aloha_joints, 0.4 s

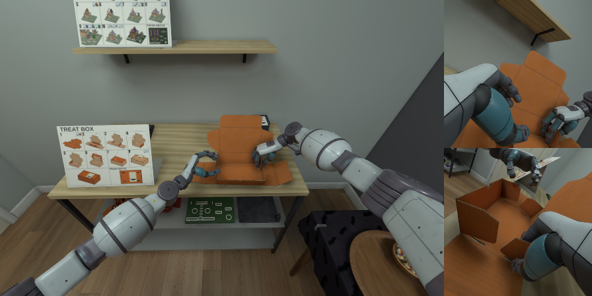R joints 68 34 -65 53 111 -67 -86, 793 -218 23, 4 14 -99, 5 99 14, 0, tips 22 51 151, 30 67 155, 5 68 154. L joints 31 36 -45 97 -72 -2 173, 705 23 117, 31 -90 -31, -91 -18 -38, 50, tips 21 -23 153, 30 -93 155, 6 -93 154. Torso joints 557. Base. Camera 126 -1 707, 76 -1 -65, -1 -100 0
[0.538, 0.623, -0.777, 1.689, -1.260, -0.037, 3.025, 0.42, 0.021, -0.023, 0.153, 0.030, -0.093, 0.155, 0.006, -0.093, 0.154, 1.185, 0.587, -1.138, 0.921, 1.942, -1.177, -1.493, 0.00, 0.022, 0.051, 0.151, 0.030, 0.067, 0.155, 0.005, 0.068, 0.154, 0.557, 0.000, 0.000, 0.000]

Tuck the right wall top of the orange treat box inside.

[0.508, 0.584, -0.718, 1.667, -1.285, 0.011, 3.006, 0.42, 0.021, -0.023, 0.153, 0.030, -0.093, 0.155, 0.006, -0.094, 0.154, 1.182, 0.578, -1.137, 0.902, 1.943, -1.177, -1.508, 0.00, 0.025, 0.073, 0.142, 0.029, 0.049, 0.147, 0.006, 0.059, 0.150, 0.556, 0.000, 0.000, 0.000]
